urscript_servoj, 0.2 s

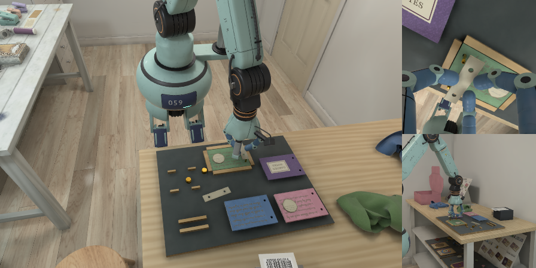R joints -16 25 115 2 31 105, 409 137 53, 1 7 -100, -2 -100 -7, 20, tips 0 -23 133, 12 8 132, -15 9 132. Torso joints 260. Base. Camera 848 -93 615, -68 16 -72, 19 98 4
servoj([-0.2743, 0.4328, 2.0032, 0.0390, 0.5331, 1.8300])
rq_move(219)
set_thumb([0.000, -0.023, 0.133])
set_index([0.012, 0.008, 0.132])
set_middle([-0.015, 0.009, 0.132])
set_torso([0.260])
set_base([0.000, 0.000, 0.0000])

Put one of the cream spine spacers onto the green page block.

servoj([-0.2863, 0.4350, 1.9943, 0.0356, 0.5398, 1.8363])
rq_move(245)
set_thumb([0.000, -0.018, 0.131])
set_index([0.012, 0.005, 0.132])
set_middle([-0.016, 0.007, 0.131])
